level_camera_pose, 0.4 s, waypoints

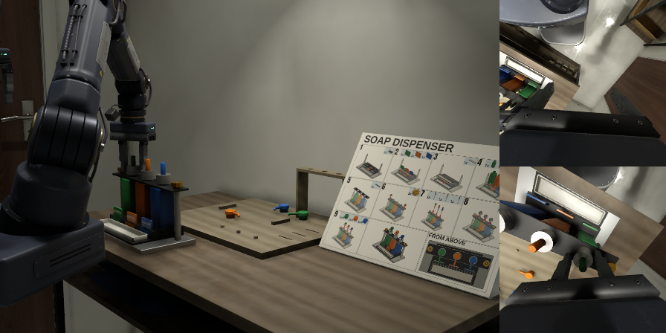R -303 251 1508, -1 100 -1, -94 0 33, 44. L -642 68 1445, 0 100 0, -93 0 37, 110. Base. Camera 1192, 0 16 99, 100 0 0
R424563627499600499406500533044 L340517611500600500407500537110 B500500500

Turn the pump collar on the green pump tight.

R424563627499600499415499448044
